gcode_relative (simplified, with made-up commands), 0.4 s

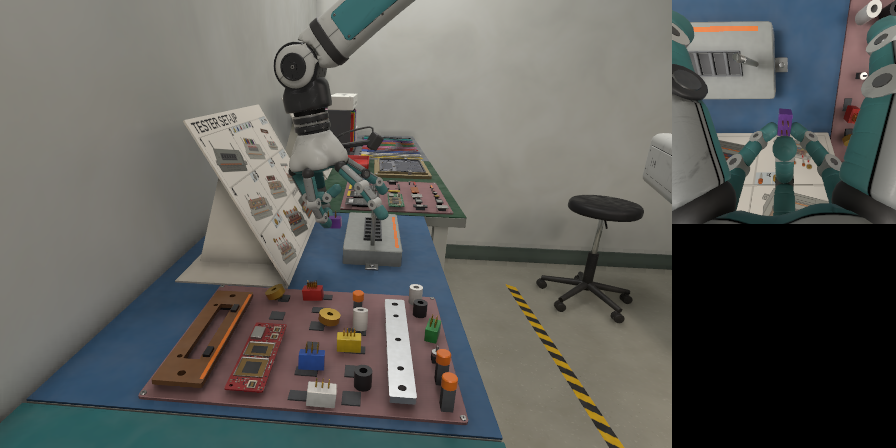R 645 72 93, -18 -6 -98, 57 80 -16, 87, tips 0 -119 127, 110 -36 130, 9 12 147, 13 -17 93, -14 -5 147. Camera 358 720 322, 37 -87 -32, -92 -40 2

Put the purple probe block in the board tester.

G91 G1 X-5.1 Y-105.0 Z3.7 A0.6 B-0.8 C5.0 S71.5
